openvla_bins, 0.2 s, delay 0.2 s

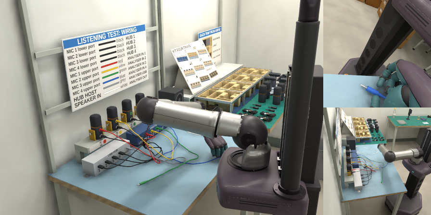R 264 220 1441, 19 89 42, 48 29 -83, 8, tips 18 30 106, 18 64 108, 6 43 74, -10 40 66, -21 39 59. Base. Camera 729, -4 -93 -35

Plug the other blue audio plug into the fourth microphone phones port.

128 129 129 128 128 128 23 128 128 128 128 128 128 128 128 128 128 128 128 128 128 128 128 128 128
